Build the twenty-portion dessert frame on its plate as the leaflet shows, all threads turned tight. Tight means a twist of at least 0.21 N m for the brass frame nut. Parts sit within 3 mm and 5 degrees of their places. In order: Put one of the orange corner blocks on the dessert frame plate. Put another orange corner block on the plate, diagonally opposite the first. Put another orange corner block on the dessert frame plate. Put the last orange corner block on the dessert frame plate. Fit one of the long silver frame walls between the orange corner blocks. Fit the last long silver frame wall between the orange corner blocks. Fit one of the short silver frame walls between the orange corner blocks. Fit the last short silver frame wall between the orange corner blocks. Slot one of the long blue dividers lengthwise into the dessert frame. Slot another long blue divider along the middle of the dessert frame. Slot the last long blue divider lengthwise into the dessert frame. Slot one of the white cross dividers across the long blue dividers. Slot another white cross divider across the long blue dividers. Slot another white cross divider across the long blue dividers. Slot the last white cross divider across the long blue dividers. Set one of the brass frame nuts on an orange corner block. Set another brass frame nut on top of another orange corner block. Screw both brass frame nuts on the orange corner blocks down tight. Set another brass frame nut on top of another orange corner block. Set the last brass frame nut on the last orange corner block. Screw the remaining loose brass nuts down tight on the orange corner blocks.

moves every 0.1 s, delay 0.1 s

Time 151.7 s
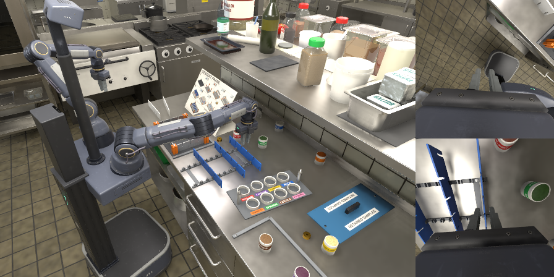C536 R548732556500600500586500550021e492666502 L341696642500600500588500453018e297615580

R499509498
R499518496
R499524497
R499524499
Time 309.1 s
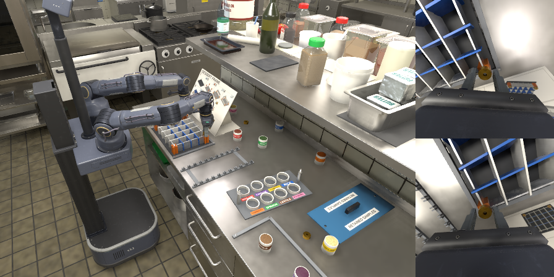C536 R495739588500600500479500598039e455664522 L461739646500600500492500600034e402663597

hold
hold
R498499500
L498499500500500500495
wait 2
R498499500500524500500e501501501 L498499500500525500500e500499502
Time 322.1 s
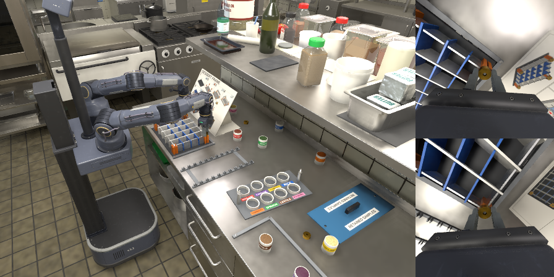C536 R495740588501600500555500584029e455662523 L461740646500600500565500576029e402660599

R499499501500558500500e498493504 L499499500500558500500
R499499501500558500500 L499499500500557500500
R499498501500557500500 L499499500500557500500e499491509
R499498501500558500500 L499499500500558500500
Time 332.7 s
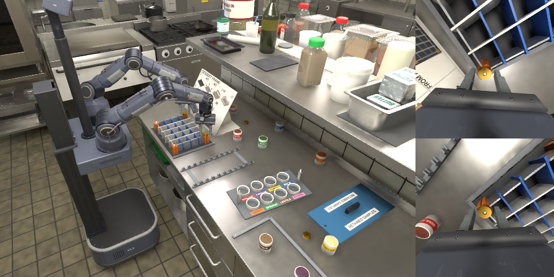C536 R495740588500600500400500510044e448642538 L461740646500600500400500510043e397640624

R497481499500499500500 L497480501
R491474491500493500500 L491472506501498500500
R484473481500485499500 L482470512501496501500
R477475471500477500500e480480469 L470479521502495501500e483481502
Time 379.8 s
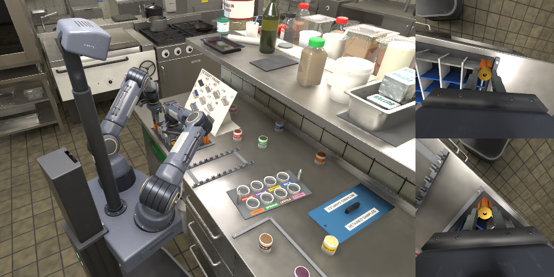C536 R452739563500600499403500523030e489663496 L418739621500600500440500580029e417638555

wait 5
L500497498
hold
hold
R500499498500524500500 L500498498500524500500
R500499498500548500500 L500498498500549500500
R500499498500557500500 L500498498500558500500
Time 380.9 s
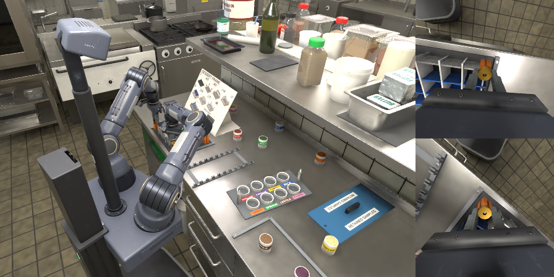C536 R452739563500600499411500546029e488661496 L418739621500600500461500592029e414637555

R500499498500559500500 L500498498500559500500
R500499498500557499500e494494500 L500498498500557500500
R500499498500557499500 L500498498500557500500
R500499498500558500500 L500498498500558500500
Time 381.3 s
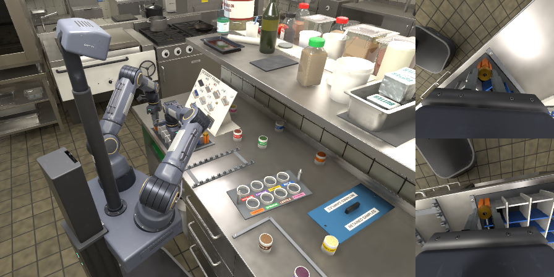C536 R452739563500600500479500598029e485657495 L418739621500600500547500588029e407635557

R500499498500558500500 L500498497500557500500
R500499499500558500500 L500498497500558500500
R500499499500559500500e491495501 L500498497499559500500
R500499499500557500500 L500498497499557500500
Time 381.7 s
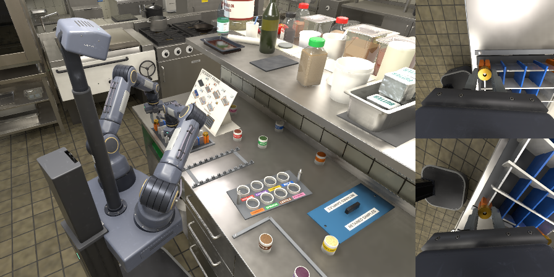C536 R452740563500600500561500579029e481653495 L418739621500600501598500520029e400635559

R500499499500558500500 L500498498500558500500
R500499499500557500500 L500498499500557500500
R500499499500558500500 L501498499500557500500
R500499499500557500500e490496501 L501498499500557500500
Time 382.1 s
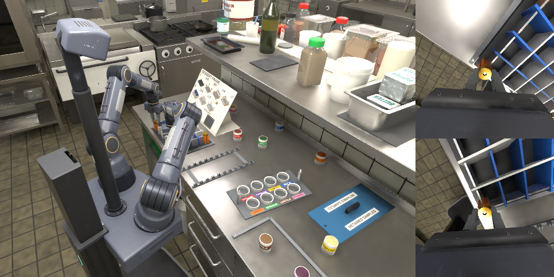C536 R452740563500600500600500503029e476649495 L418739621500600500578500438029e393636561

R500499499500558500500 L501498498500558500500
R500499499500557500500 L501498498500557500500
R500499499500558500500 L502498498500558500500
R500499499500558500500 L502498498500559500500
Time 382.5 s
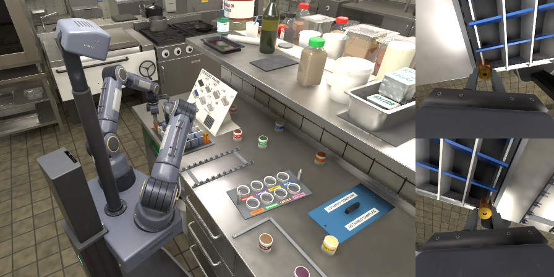C536 R452740563500600499567500425029e471647495 L417739621499600500503500400029e387638562

R500499499500558500500 L502498497500559500500
R500499499500558499500 L502498497499558500500
R500499499500558499500e486497500 L502498497499558500500
R500499499500557499500 L501498496499557499500
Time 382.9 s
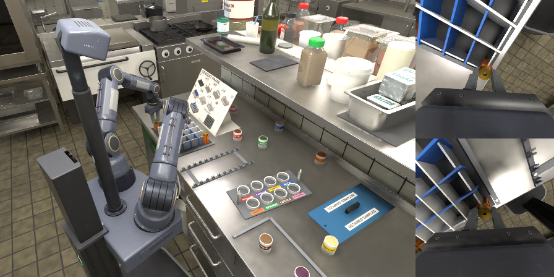C536 R452740563500600499484499401029e465644494 L417739622499600500424499435029e382640564

R500499499501554500510 L501498496499554500510
R500499499501536500509 L501498496499536500509
R500499499500509500500 L501498496499510500500
R500499498500479499500 L500498497499479500500
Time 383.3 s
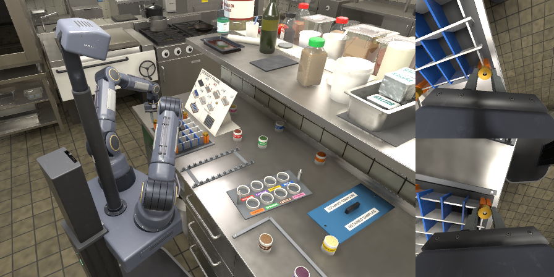C536 R452740563500600500429500430039e461643494 L418739621499600500400499493038e379641565

R500499498500455500500 L500499498500454500500
R500499498500445500500 L500499499501444500500
R501499498500442500500e518507501 L500499498500443500500
R500499498500443500500 L500499498500443500500
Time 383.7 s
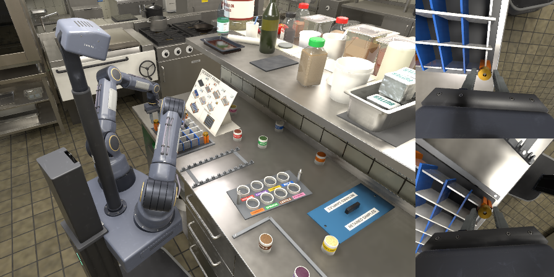C536 R452739563500600500488500401038e467645494 L418739621499600500427499432038e384639563

R500499499500443500500 L500498499501443500500
R500499499500443500500 L500498499501443500500
R500499498500443500500 L500499499500443500500
R500500498500442500500 L500499499500442500500
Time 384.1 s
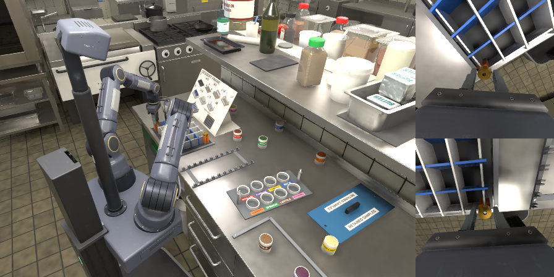C536 R452739563500600500569500427038e472647495 L418739621499600500505500400038e389637562

R500500499500443501500e515510502 L500499498500443500500
R500499499500442501500 L500499498500442500500
R500499498500442500500 L500499499501442500500
R499499498500441500500 L500499499501441500500
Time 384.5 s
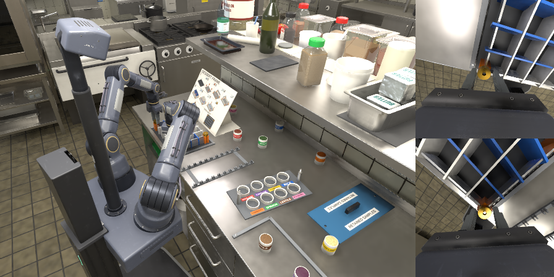C536 R452739563500600500600500506038e478651495 L418739621500600500580500440038e395635560

R500499498500443500500e511511501 L500499498500443500500
R500499499501442500500 L500499498500442500500
R501500499501442500500 L500498499500442500500
R500499498500442500500 L499498499501442500500
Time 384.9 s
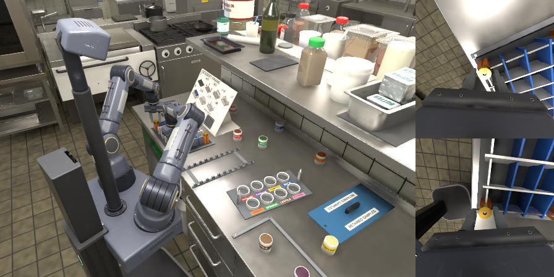C536 R452739563500600500559500580038e483654495 L418739621499600500597501523038e402635558

R500500498500442500500 L499499498501442500500
R500499499500442500500e508512502 L500499498500442500500
R500499499500442500500 L500499499500442500500
R500499499500442500500 L501499499501442500500
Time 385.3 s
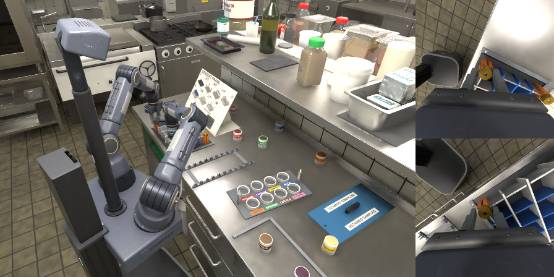C536 R452739563500600499477501597038e486659496 L418739621499600500545501589038e409636557

R500499498501441500500 L500499498501441500500
R500499498501442501500e507510501 L500498498500442500500
R500500498500446500486 L500499498500447500487
R500500499500465500500 L500499499501466500500
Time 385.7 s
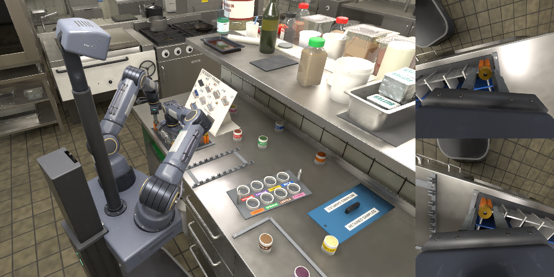C536 R452739563500600500410500544038e488662496 L418739621499600499460500592038e416637555

R500499499500485500500 L499499499501485500500
hold
hold
hold
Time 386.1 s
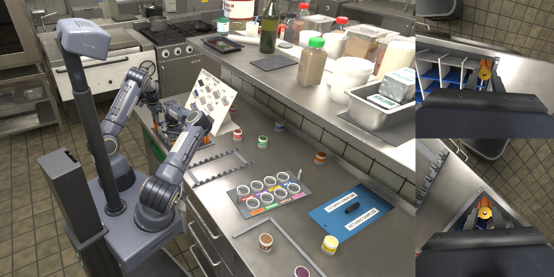C536 R452739563500600500403500522030e488663496 L418739621499600500440499580029e417638554

L500499498500500500495
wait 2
R500499498500524500500 L500499498499525500500
R500499498500549500500e497496500 L500499498499549500500
R500499498500558500500 L500499498500558500500
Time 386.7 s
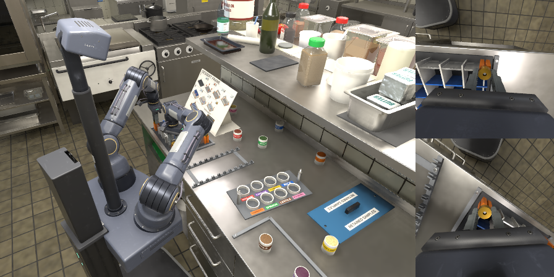C536 R452739563500600500417500555029e488661496 L418739621499600500472500596029e414637555

R500499498500558500500 L500499498500558500500
R500499499500558499500 L500499498499558500500
R500499499500558499500e493494500 L500499498499557500500
R500499499500558500500 L500499497499557500500
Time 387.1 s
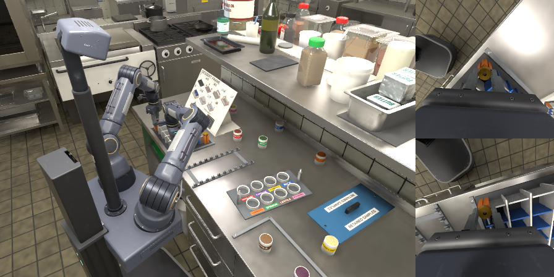C536 R452740563500600500490500599029e485658496 L418739621499600500556500583029e407635557

R500499498500558500500 L501499497499558500500
R500499499500558500500 L500499497499559500500
R500499499500558500500 L500499497499558500500
R500499499500557500500e491495501 L500499497499557500500
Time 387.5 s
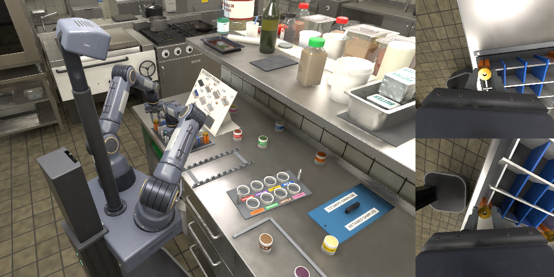C536 R452740563500600500570500572029e481653495 L418739621500600501600500510029e400635559

R500499499500558500500 L500499497499558500500
R500499499500558500500 L500499497499558501500
R500499499500557500500 L500499497499557501500
R500499499500559500500 L500499497499559500500
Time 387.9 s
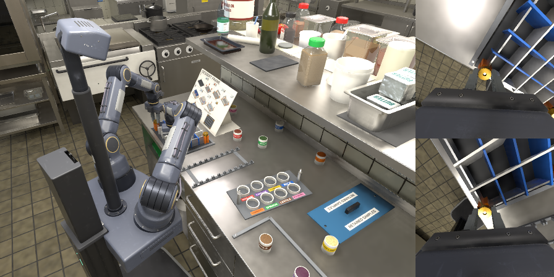C536 R452740563500600500600500492029e477650495 L418739621499600500571500429029e393636561

R500499499500558500500e489495500 L500499497500557500500
R500499499500559500500 L500499497500558500500
R500499499500557499500 L500499497499557500500
R500499499500557499500 L500499497499558500500
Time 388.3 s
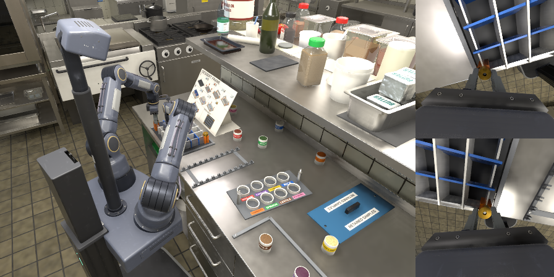C536 R452740563500600499557500418029e471647495 L418739621500600500491500400029e387637562

R500499498500557500500 L500499497499558500500
R499499498501558500500e489496500 L500499498500558500500
R499499499500559500500 L500499498500558500500
R499499499500557500500 L500499498500557500500
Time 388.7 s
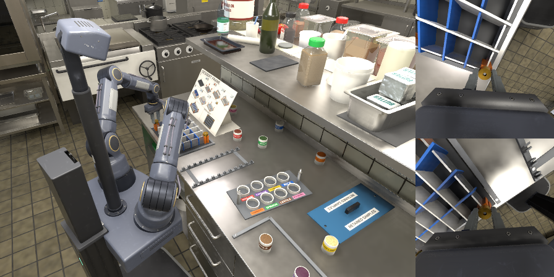C536 R452740563500600499474499403029e466644494 L418739621500600500418500443029e382640564

R499499499500554500510 L500499498499555500510
R499499499500536500509 L500499498499536500509
R499499499501511500500 L500499498500511500500
R499498499501479500500 L500499498500480500500
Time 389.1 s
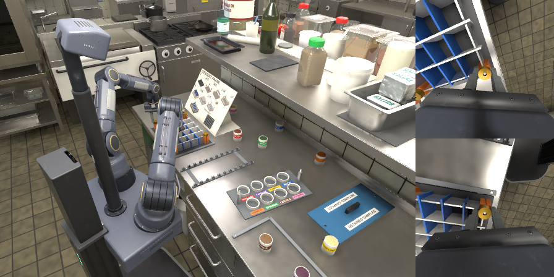C536 R452740563500600500429500430029e461643494 L418739621500600500400500492034e379641565

R499498499500454500500 L500500498500454500500
R501499499500443500500 L500499499501443500500
R501500499500442500500 L501499499501442500500
R501500498500442500500e518508502 L500499499500442500500
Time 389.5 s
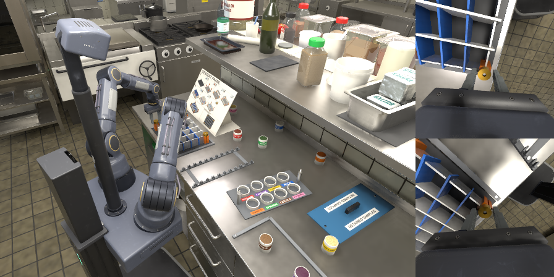C536 R452739563500600500498500400038e466645494 L418740621500600500434500425038e383639563

R500499498500442500500 L499499499500442500500
R500499498500442500500 L500498498500441500500
R500500498500442500500 L500498498500442500500
R500500498500442500500 L500499499500443500500
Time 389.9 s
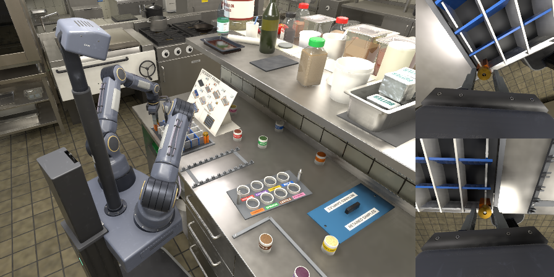C536 R452740563500600500576500435038e473648495 L418739621500600500516500401038e389637562

R500499499500443500500 L500499499500443500500
R500499499500442500500e514511501 L500499499500442500500
R500499498500443501500 L500499498500443500500
R500499498500442501500 L500499498500442500500
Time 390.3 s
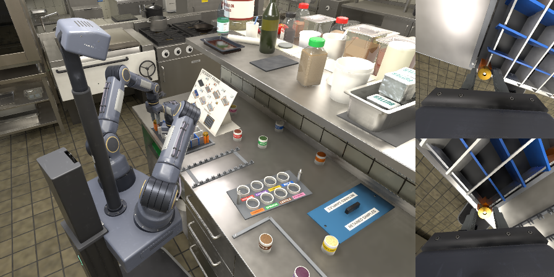C536 R452740563500600500599500516038e479651495 L418740621500600500586500448038e395636560

R500499499500441500500 L500499498500441500500
R500500499501441500500 L500499499500441500500
R500499499501443500500 L500499499500442500500
R500499498500442500500e509512502 L500498499501442501500
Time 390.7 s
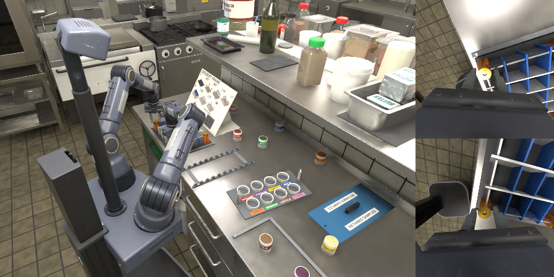C536 R452739563500600500551500586038e483654495 L418740621500600500594500533038e402635559

R499499498500441500500 L500498498500442501500
R500500498500443500500 L500499498500443500500
R500499499500443500500 L499499499501443500500
R500499499500442500500 L500499499501442500500
